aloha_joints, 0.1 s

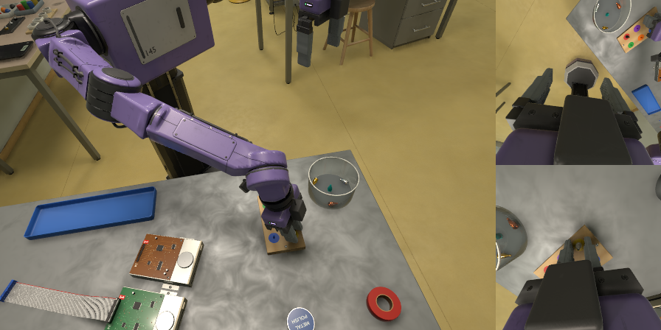R joints 91 6 55 37 -45 -64 22, 714 -121 32, 26 10 -96, 36 -93 0, 24. L joints 150 -4 14 74 23 -90 41, 562 137 317, 0 0 -100, 0 -100 0, 94. Torso joints 730. Camera 899 -361 643, -51 39 -76, 69 72 -10
[2.612, -0.070, 0.239, 1.291, 0.401, -1.572, 0.721, 1.00, 1.580, 0.111, 0.960, 0.647, -0.784, -1.112, 0.390, 0.25, 0.730]

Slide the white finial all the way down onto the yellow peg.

[2.611, -0.070, 0.239, 1.290, 0.401, -1.573, 0.722, 1.00, 1.582, 0.113, 0.960, 0.649, -0.784, -1.112, 0.390, 0.25, 0.730]
